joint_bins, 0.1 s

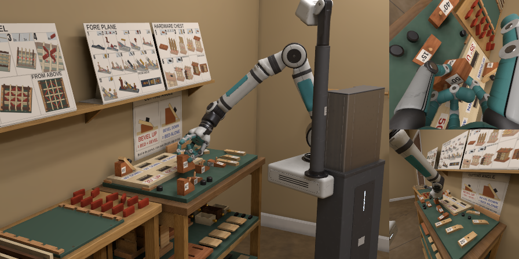R joints -38 13 119 69 40 -23, 395 459 923, -6 72 -69, 99 12 4, 35, tips 0 -21 147, 110 -35 131, 16 22 148, -16 22 147, 20 6 93. Torso joints 541. Base. Camera -1106 1687 1473, 74 -63 -22, -65 -76 0

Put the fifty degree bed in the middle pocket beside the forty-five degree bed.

131 136 116 126 133 127 32 128 128 128 128 128 128 128 128 128 128 128 128 128 128 128 128 128 128 128
